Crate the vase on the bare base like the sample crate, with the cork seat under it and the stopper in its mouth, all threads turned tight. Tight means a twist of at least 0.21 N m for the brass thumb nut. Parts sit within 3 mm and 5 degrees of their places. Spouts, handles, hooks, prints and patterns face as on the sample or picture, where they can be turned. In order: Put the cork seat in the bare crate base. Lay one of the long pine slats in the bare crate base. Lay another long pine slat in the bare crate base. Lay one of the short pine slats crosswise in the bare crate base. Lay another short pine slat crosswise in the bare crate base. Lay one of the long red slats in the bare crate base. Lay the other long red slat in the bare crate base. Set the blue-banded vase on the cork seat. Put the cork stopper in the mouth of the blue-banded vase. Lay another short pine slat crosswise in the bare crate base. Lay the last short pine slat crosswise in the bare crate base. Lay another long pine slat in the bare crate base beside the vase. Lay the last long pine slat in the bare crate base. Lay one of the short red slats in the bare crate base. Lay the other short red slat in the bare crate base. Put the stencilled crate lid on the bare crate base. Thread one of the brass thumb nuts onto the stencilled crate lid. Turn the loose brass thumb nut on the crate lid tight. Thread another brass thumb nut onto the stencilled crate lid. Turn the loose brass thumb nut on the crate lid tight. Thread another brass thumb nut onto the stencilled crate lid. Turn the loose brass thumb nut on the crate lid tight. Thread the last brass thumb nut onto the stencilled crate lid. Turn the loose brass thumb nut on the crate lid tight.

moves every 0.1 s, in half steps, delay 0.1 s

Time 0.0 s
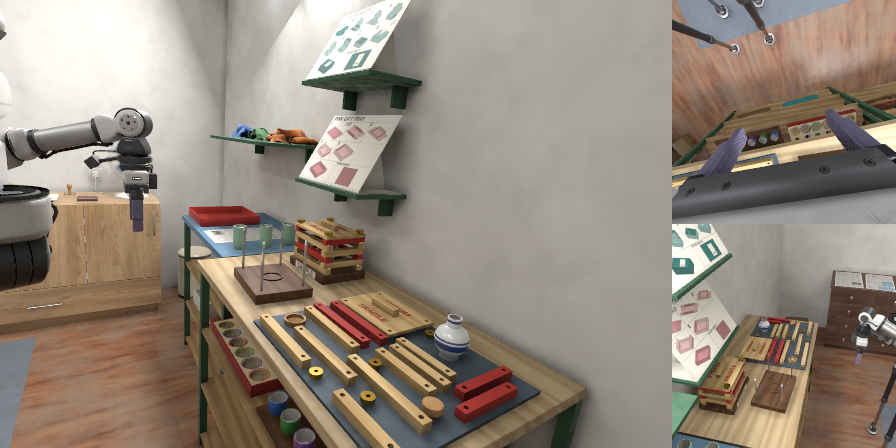C512 R388558465500600500449500586110e305530443

hold
R500494500
R500480500e500482500
R500464500e500464500
R500456500e500454500
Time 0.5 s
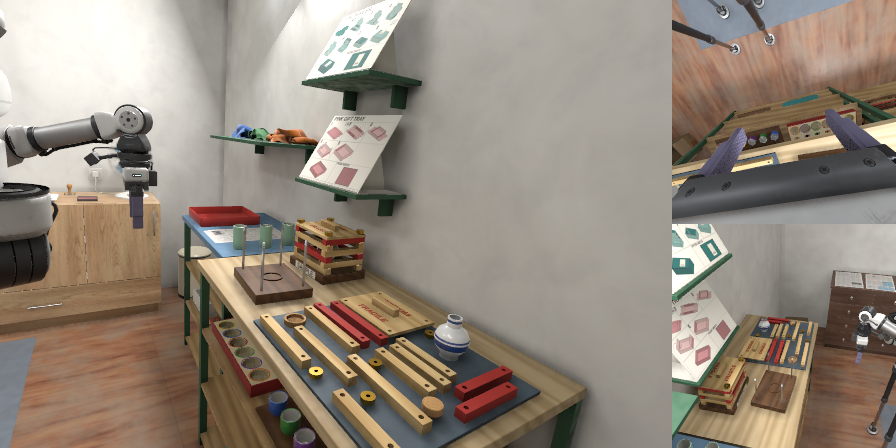C512 R388555465500600500449500586110e305529443

R500462500e500458500
R500472500e498470501
hold
hold
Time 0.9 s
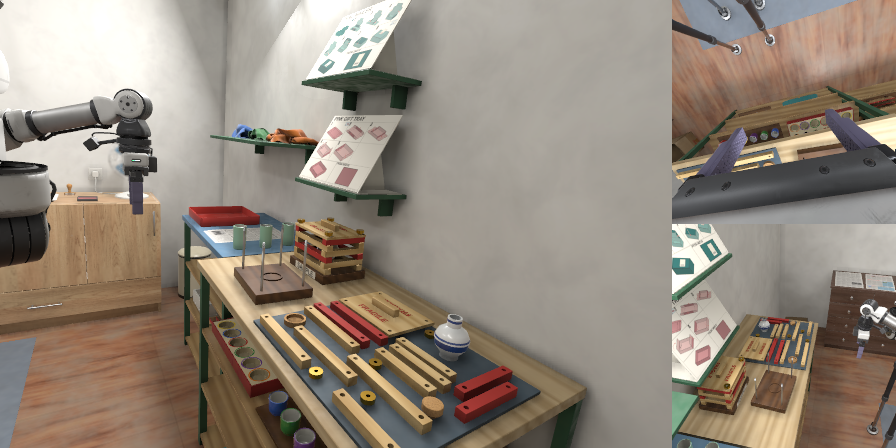C512 R388548465500600500449500586110e305520443

hold
hold
hold
Re503510507
Re508524518
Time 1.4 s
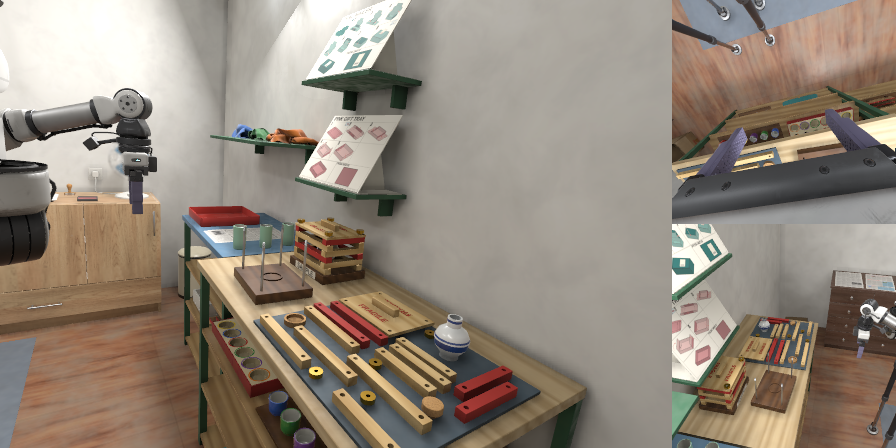C512 R388548465500600500449500586110e305520443

hold
Re504512509
hold
hold
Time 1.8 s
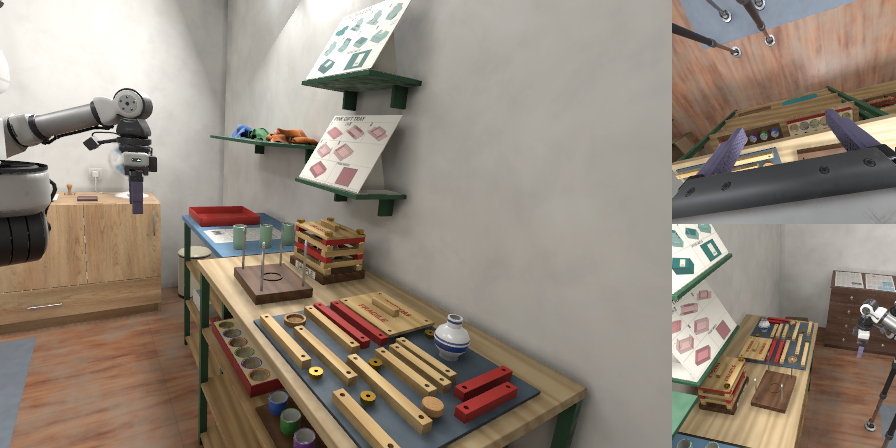C512 R388548465500600500449500586110e306524445

hold
B503500501
B514501503
B530502506
B545502509
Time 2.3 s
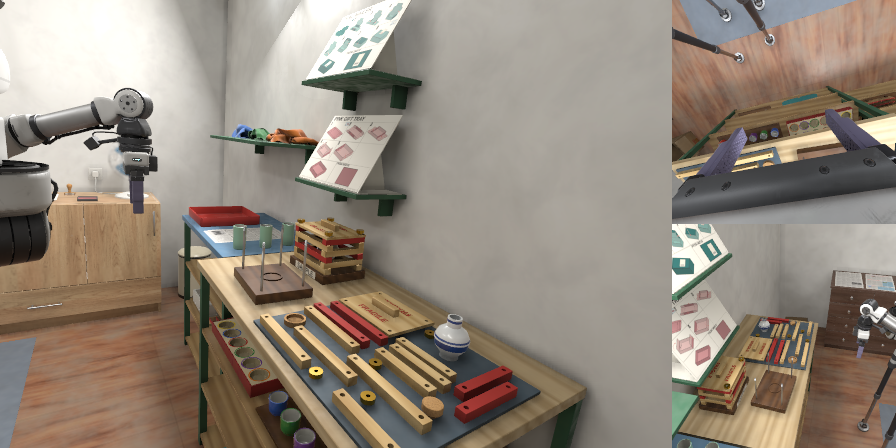C512 R389548467501600500448500586110e309524448

B554502511
B557503512
B552503511
B540502509
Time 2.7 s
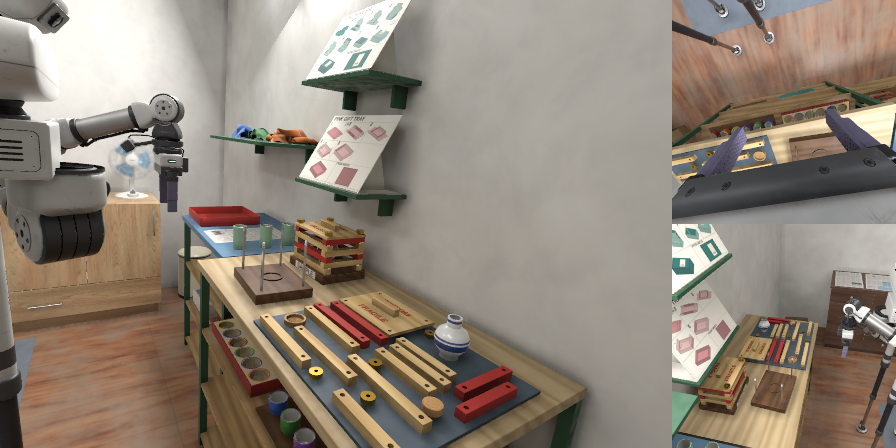C512 R403548480500600500446500584110e322524458

B524501505
hold
hold
hold
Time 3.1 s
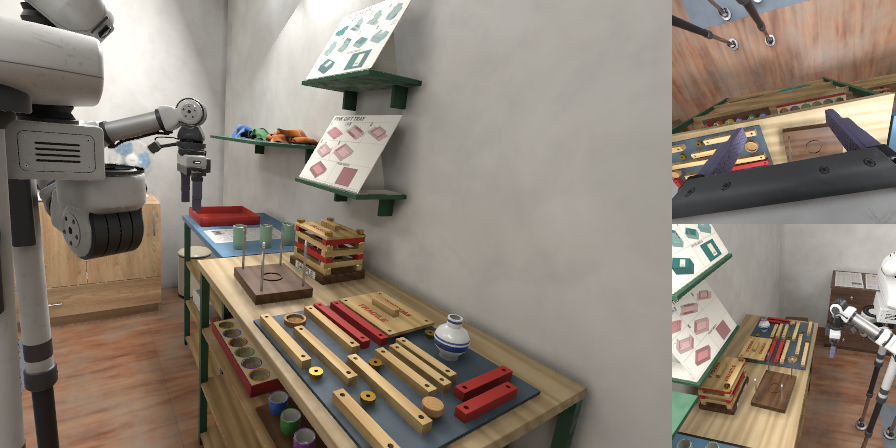C512 R411548488500600500445500583110e330524464

hold
hold
hold
hold
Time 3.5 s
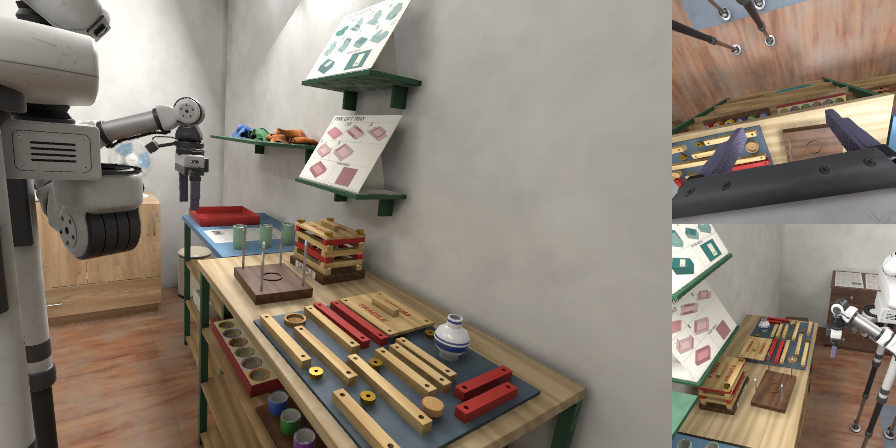C512 R410548487500600500445500583110e329524464

R513508499e502480495
R527520497500498500462e508464492
R550536493500494500500e522464510
R569548489500492500500
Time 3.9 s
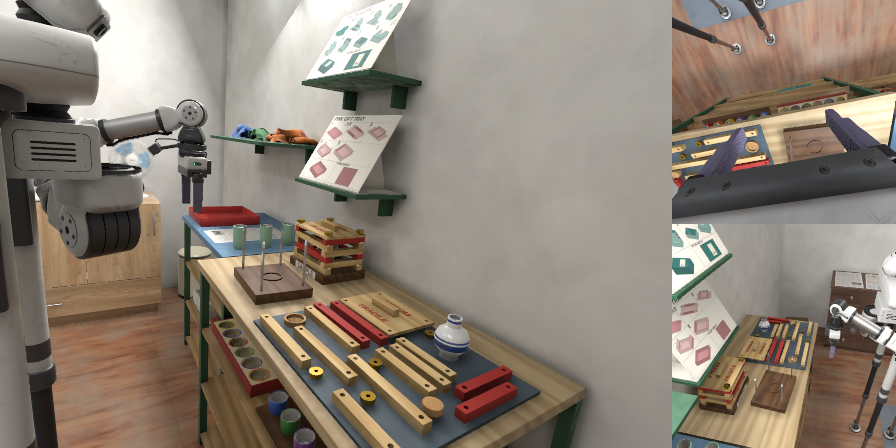C512 R413550487500600500444500583110e330520463

R585558489500492500500
R587562488500492500500
R587560488499492498500
R588560487501490497500e573490555
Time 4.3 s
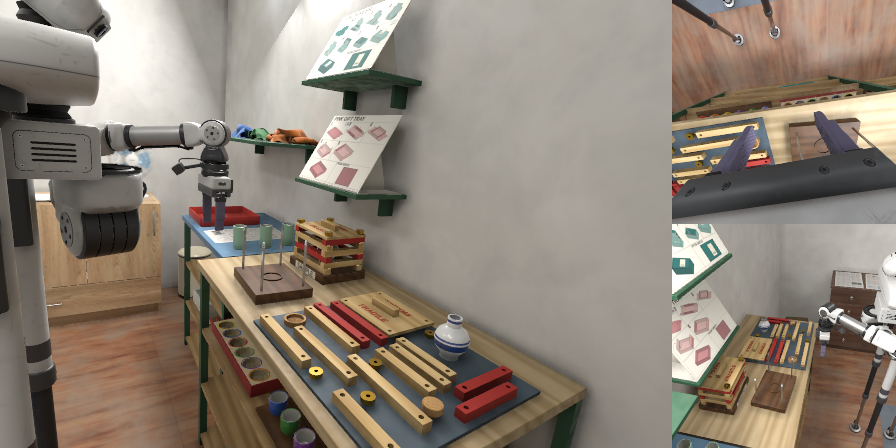C512 R429561485499600500439500580074e340517473

R588562487502490499500e579490555
R588562487500492500500e585494554
R587560490499492498500
R587560490501492497500
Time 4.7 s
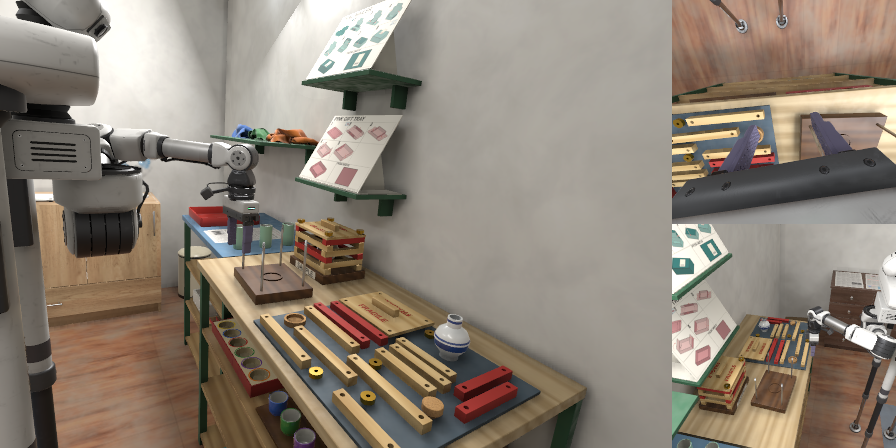C512 R447574482499600500434500575072e357515485

R589562489502490499500
R588562487500490500500
R589562489499492498500
R585562489499492498500
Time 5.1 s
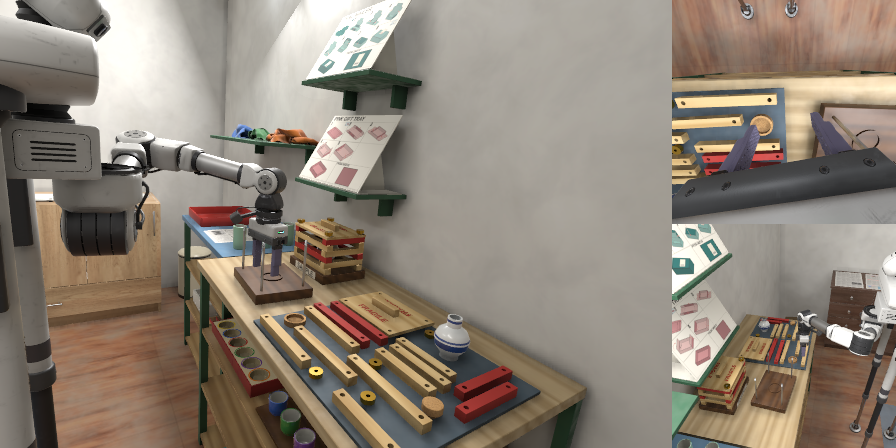C512 R468589480499600500429500570072e382519496

R578566489502492499500
R566568491502494499500
R543558494499496498500
R521540497499498498500
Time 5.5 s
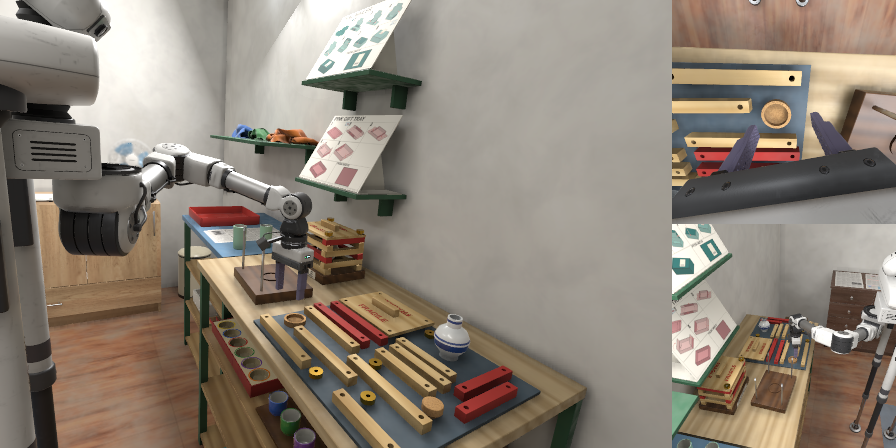C512 R483603478500600500426500567072e398526500

R506520499
hold
hold
hold
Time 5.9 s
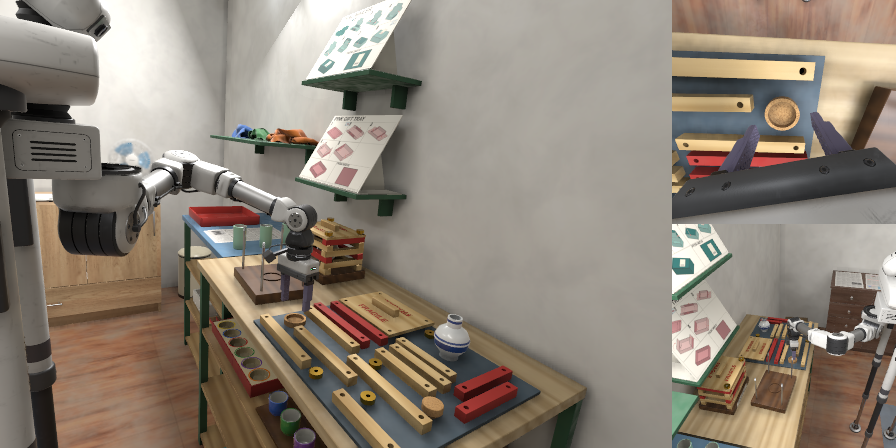C512 R485607477500600500425500566072e399527500

hold
R500512500
R502526499
R505540498
R505544498
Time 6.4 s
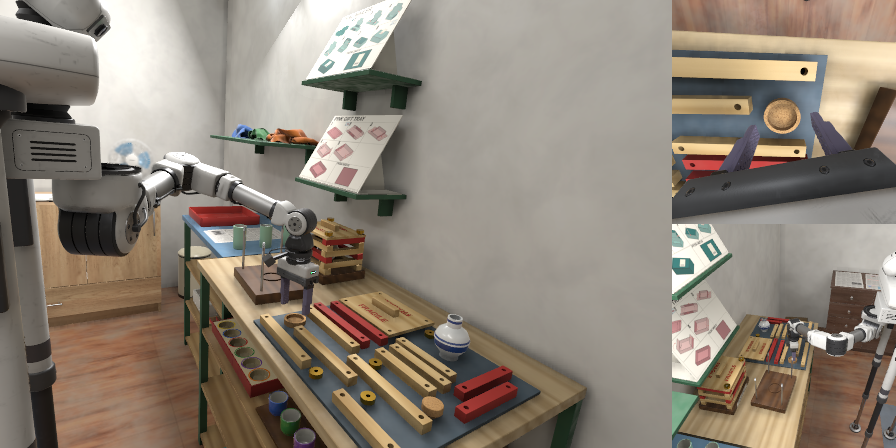C512 R485610477500600500425500566072e399529500

R504540498502500499500
R502528499502500499474
R500516500
R500506500
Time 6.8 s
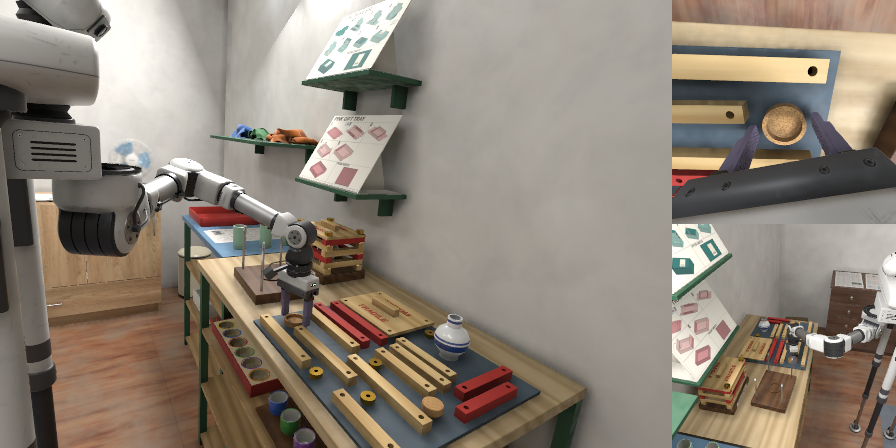C512 R485617477500600501425500566072e402533501

hold
hold
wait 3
R499484503
R498464505
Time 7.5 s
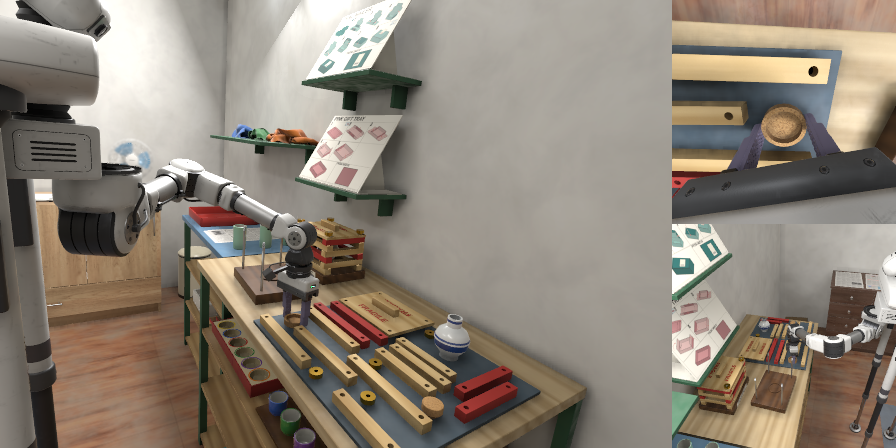C512 R485618477500600501425500566057e401532501

R490440526500496500500
R478426549500494500500
R471424572500492500500
R465432583498490501500
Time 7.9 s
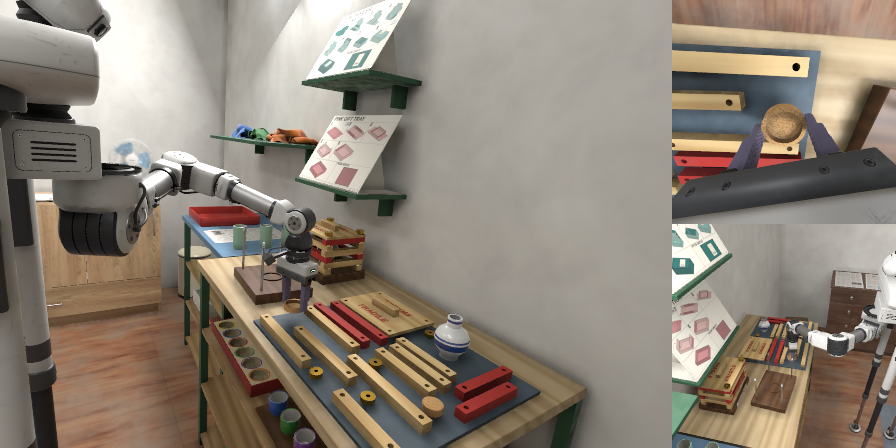C512 R483607482501600501424500565057e396527500

R464438591498488501500
R462438591500488500500
R462438591501490502500
R462438591501490502500
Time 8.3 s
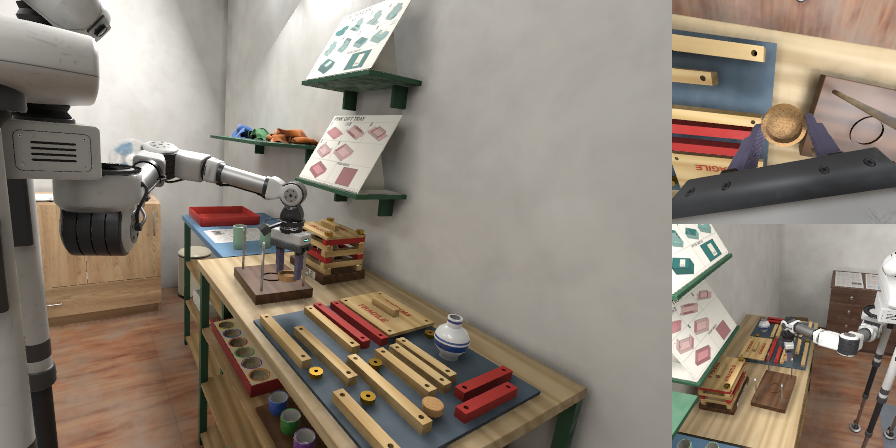C512 R476593500501600500419501559057e385522497

R464438591500490500500
R462438591502490499500
R462438591502490499500
R462440591501488502500
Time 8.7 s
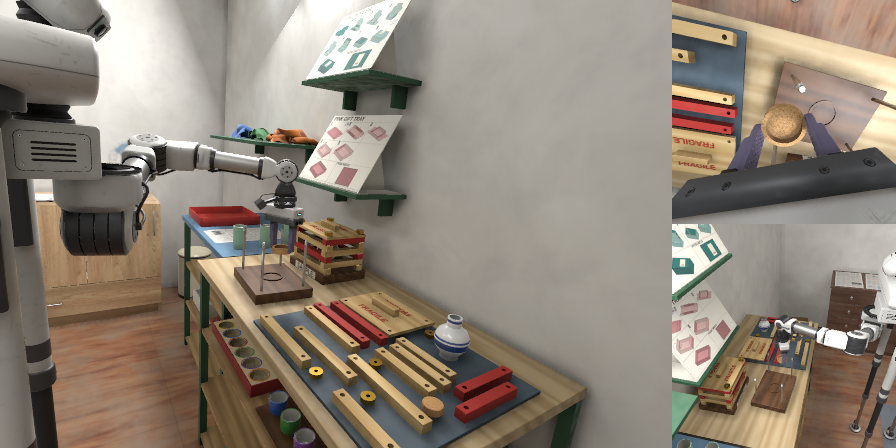C512 R467578522501600500415501552057e379517495

R466448585501488502500
R469462577500490500500
R478488554
R487512530
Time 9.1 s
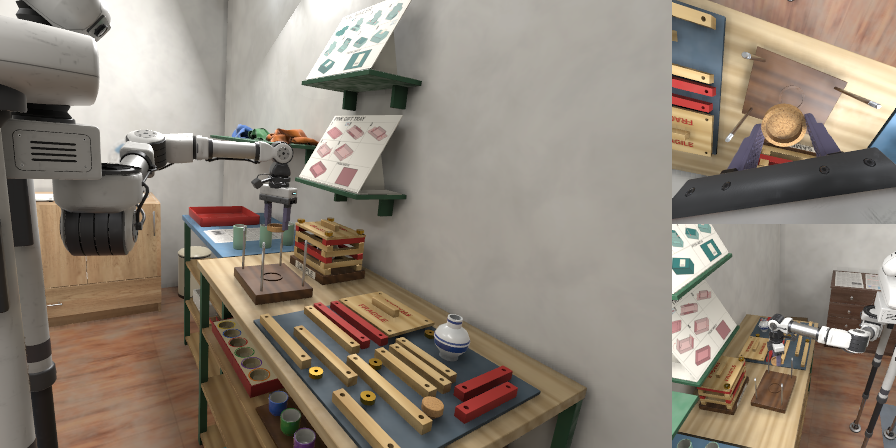C512 R460568539501600500411501545057e380517495

R496516511503500501500
hold
hold
R500500500
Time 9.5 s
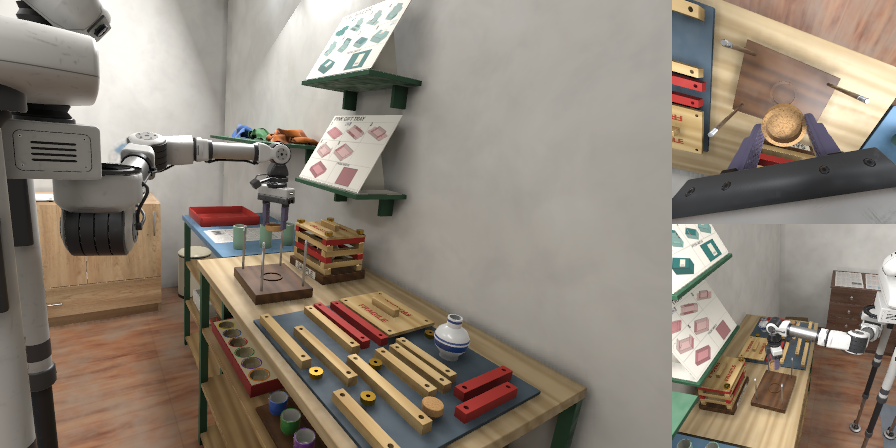C512 R459570541500600501411500545057e380517495

R501504502
R500518500
R500536500
R500564500
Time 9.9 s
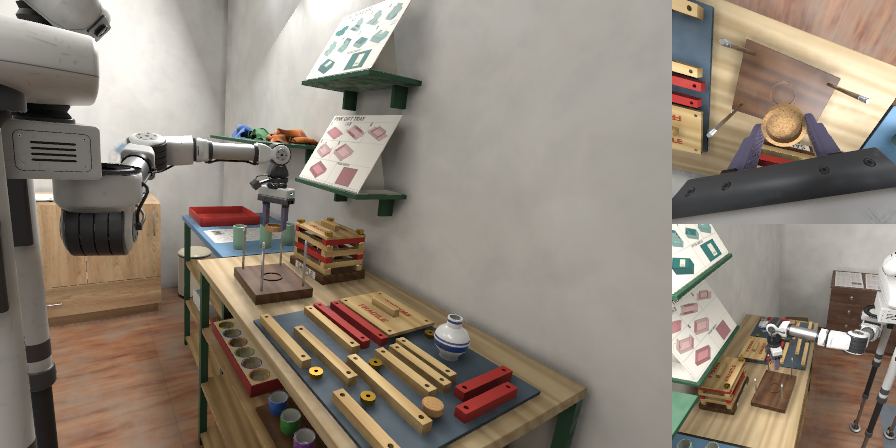C512 R459572541500600501411500545057e380518495

R502588499
R502602499
R502602499
R500596500
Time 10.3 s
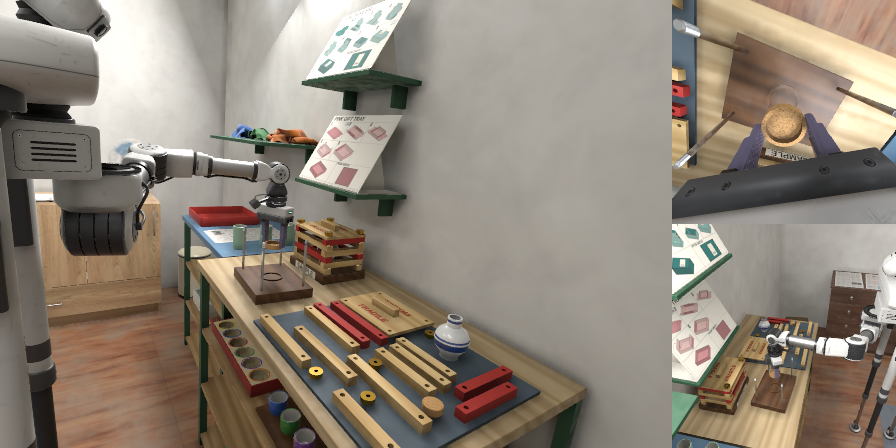C512 R459588541500600501411500545057e379526497

R500586500
R500566500
R502548499
R500532500500498500500
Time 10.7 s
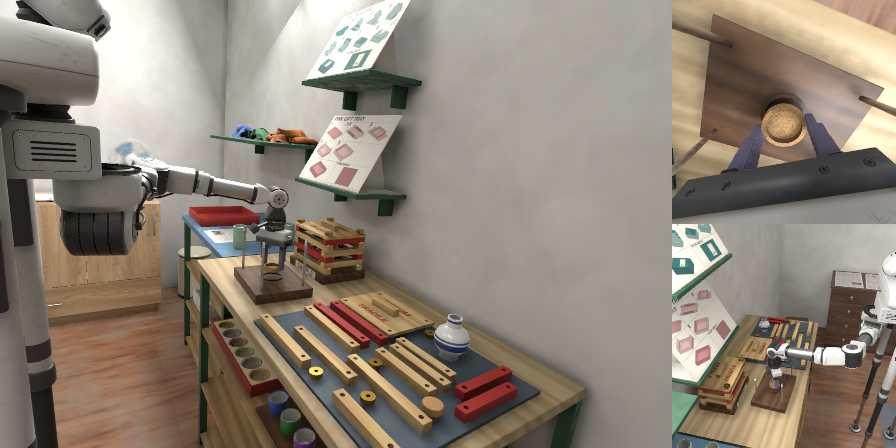C512 R459606541500600501411500545057e379535499

R501520502
R501510502
R500504500
hold
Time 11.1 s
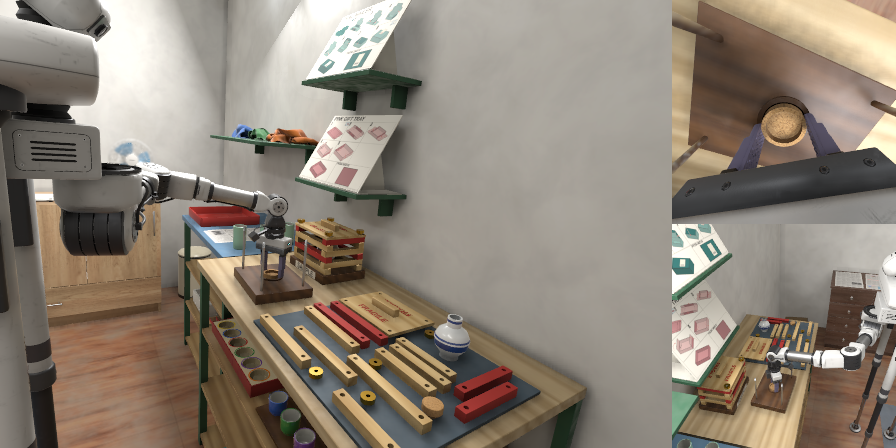C512 R459611541500600501410500544057e380537499

hold
R500500500500500500515
hold
hold
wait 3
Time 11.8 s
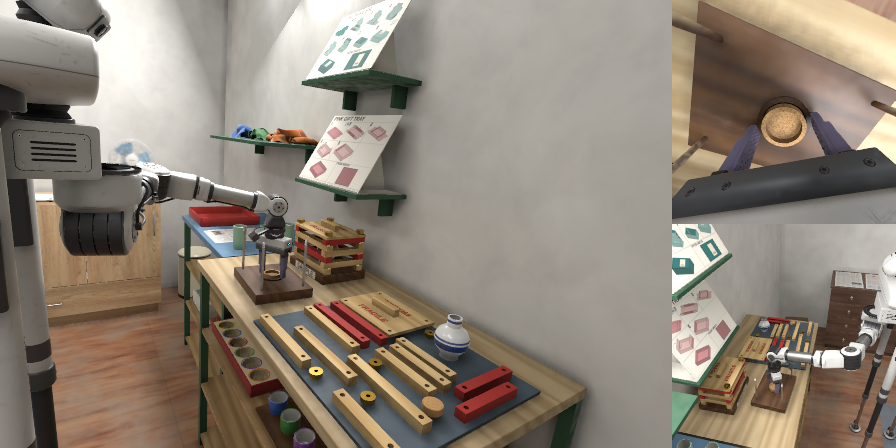C512 R459611541500600501410500544072e380537499

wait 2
R500484500
R501464497500500500462
R506438484500496500500e497456493
R513420466500490500500e498444490
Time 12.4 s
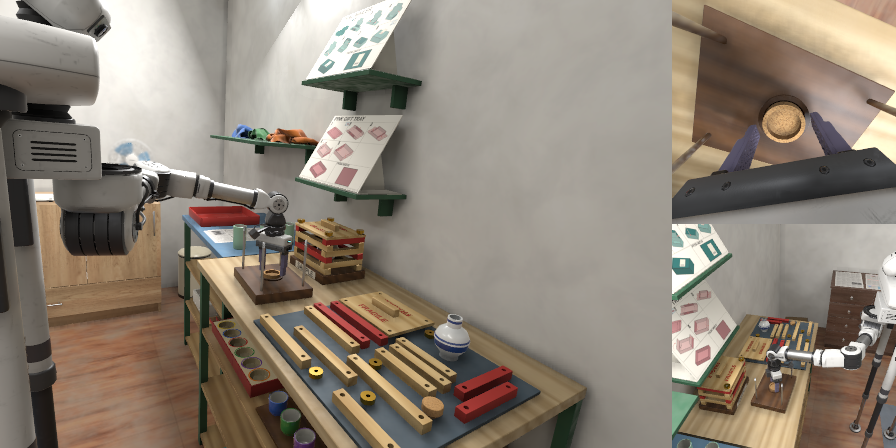C512 R459608541500600501410500544072e379535499

R523414448500484500500e500446489
R530418434500478500500
R532420429498476501500
R531420427498478501500
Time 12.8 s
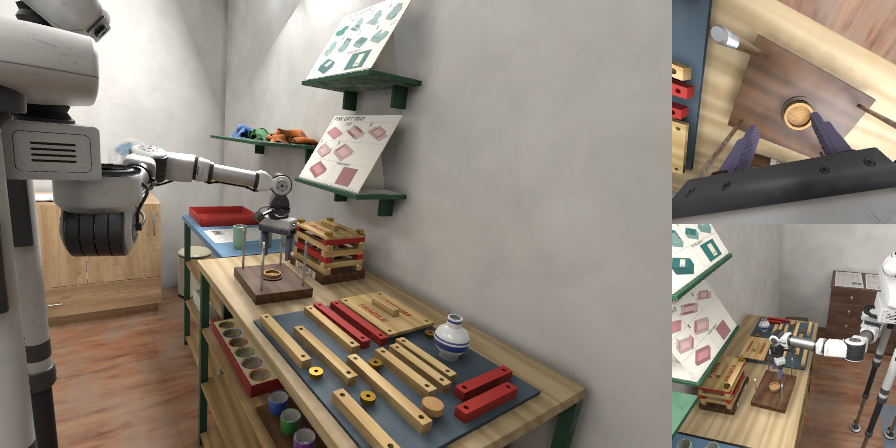C512 R463591531501600501406500534072e379524497

R532424429497478499500e510470493
R530432434500480500500e510486498
R522454451500484500500
R517476464500488500500
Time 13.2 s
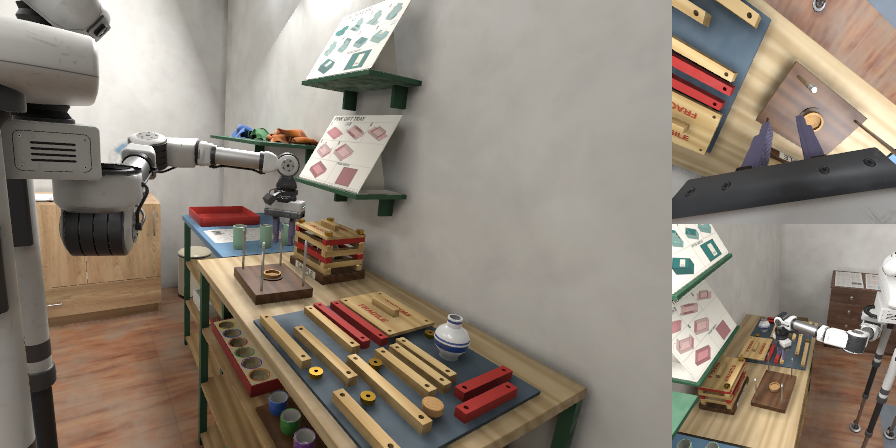C512 R470575517500600501402500519034e381517495

R520500456498486501500
R526518440498482501500
R535530421500476500500e525524513
R541534410500472500500e533528516
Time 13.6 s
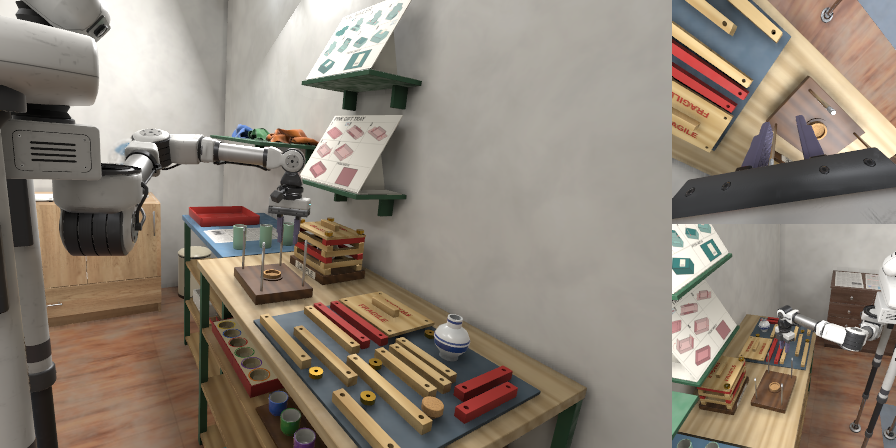C512 R474574507500600501400500508034e384515495

R545538404499470498500
R544538402499468498500
R543538400498468501500
R544536402498468501500
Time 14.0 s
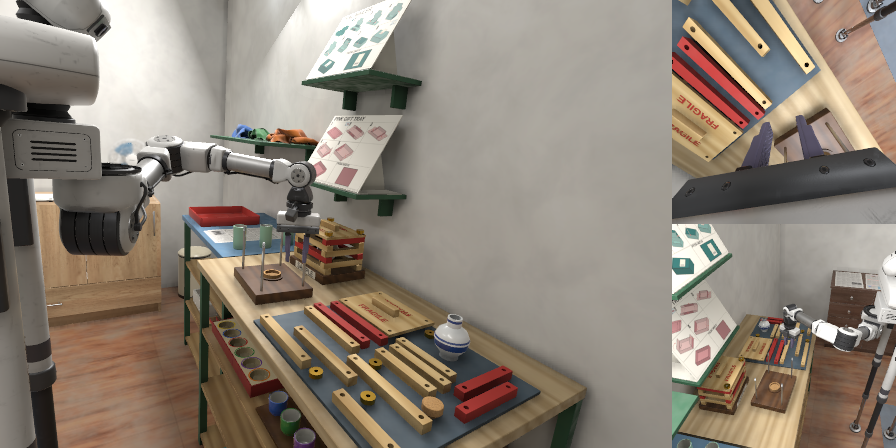C512 R484582485500600501401501484034e396518497

R544536402500468500500
R544536402499468498500
R542538403499470498500
R543538404499470498500
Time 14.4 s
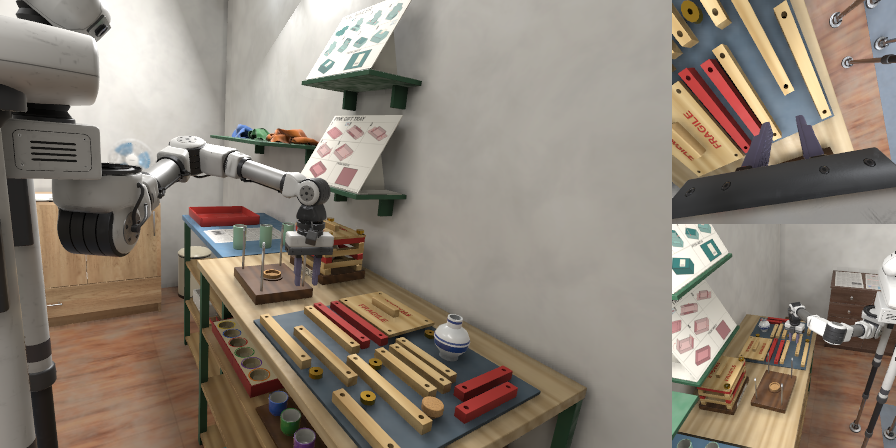C512 R492589467500600501406500465034e408517497

R541544410500470500500
R536550418500474500500
R524548446499482498500
R512538473
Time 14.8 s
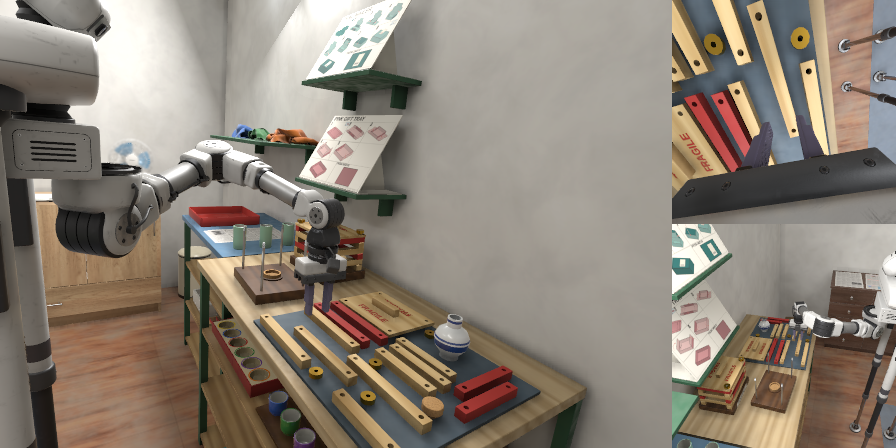C512 R501598448500600501416500446034e426519494

R503522492
R499508498500500500500
hold
hold
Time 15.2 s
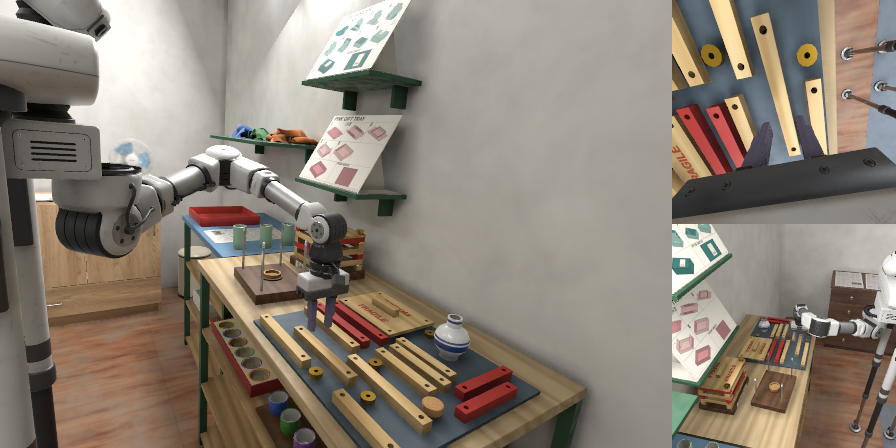C512 R502604444501600500418501443034e429521493

R500508500
R500520500
R500538500
R503548501
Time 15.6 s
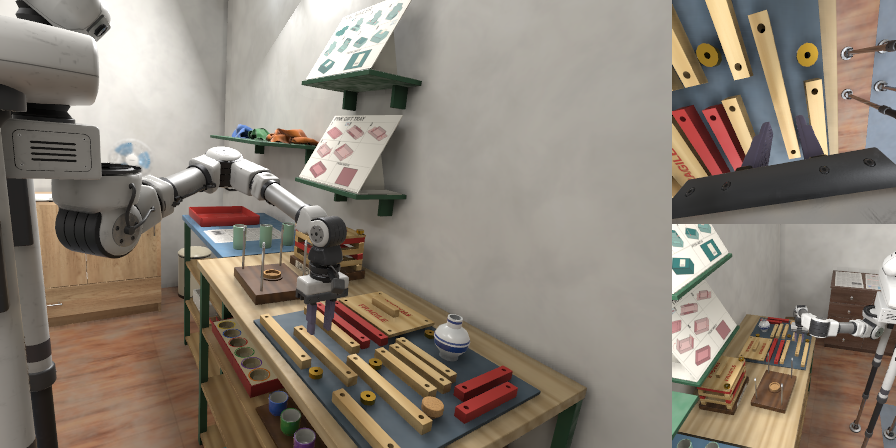C512 R502606444501600500418501443034e430522494

R501548502
R501540502
R500532500
R500524500500500500480
